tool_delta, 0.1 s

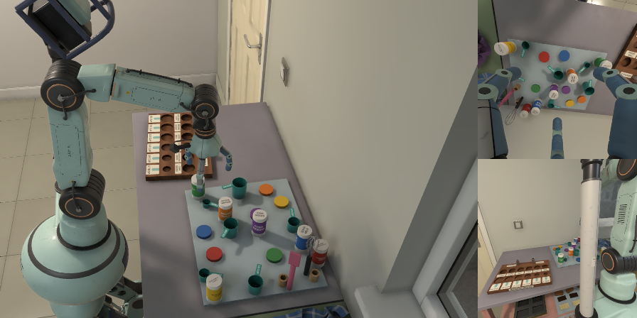R -59 1006 1045, 0 100 1, 19 -1 98, 119, tips 0 -68 146, 58 34 147, -59 34 147. Base. Camera 1344, 3 67 74, 100 -4 0

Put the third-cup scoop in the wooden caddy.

R500500500500500500483t500505500i490494500m510494500
